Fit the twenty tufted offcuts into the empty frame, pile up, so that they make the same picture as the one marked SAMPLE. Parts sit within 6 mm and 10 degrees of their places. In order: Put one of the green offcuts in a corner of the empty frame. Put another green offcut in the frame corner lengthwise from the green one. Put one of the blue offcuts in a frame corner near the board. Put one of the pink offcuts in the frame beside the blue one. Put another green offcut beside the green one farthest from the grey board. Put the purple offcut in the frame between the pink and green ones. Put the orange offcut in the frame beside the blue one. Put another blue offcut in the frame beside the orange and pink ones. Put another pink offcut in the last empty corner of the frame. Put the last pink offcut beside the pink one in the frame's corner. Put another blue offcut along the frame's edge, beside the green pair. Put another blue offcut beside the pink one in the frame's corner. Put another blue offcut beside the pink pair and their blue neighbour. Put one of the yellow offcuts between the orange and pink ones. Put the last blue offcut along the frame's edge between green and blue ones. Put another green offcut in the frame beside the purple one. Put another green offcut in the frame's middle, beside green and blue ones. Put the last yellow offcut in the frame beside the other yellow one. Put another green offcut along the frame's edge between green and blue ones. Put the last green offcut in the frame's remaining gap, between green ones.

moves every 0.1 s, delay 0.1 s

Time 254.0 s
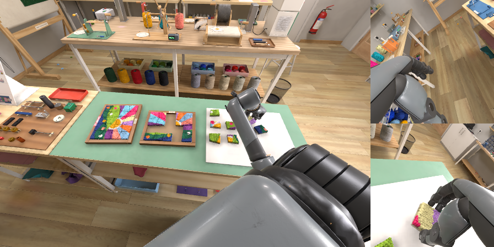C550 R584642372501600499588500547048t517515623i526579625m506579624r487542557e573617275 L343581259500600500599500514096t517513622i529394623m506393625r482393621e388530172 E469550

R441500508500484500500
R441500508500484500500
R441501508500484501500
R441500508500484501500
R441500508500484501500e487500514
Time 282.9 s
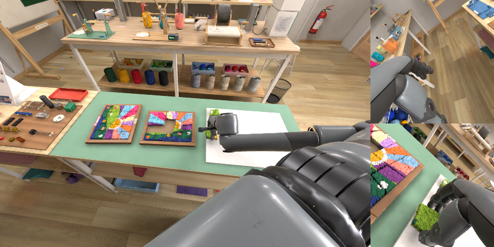C550 R532643351501600498497502600047t517513624i526576625m506578625r487541560e611566289 L343581259500600500599500514096t517513622i529394623m506393625r482393621e388530172 E469550

R457498510500466500500e489498523
R455499511500464500500
R454499511500463501500
R454499510500463501500i500496499r500501499
R454499511500464501500
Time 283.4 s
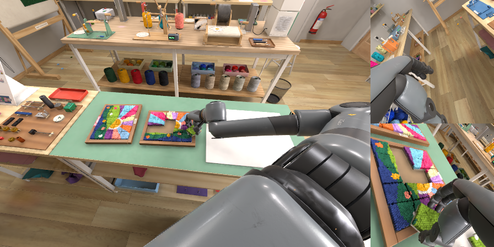C550 R508642356501600499436502577047t517513624i526576625m506578625r487542557e604566302 L343581259500600500599500514096t517513622i529394623m506393625r482393621e388530172 E469550

R454500511499464501500
R455500511499464501500
R459501510500468501500
R466503508500473501500
R475504504500480501500
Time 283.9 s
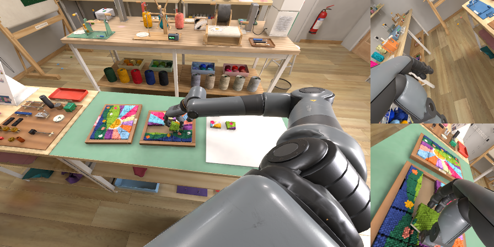C550 R485643362501600499403502523047t517513624i526576624m506578625r486543556e587568320 L343581259500600500599500514096t517513622i529394623m506393625r482393621e388530172 E469550

R484503502500487501500
R492502501501493500500
R498501501501498500500
R500500500
hold
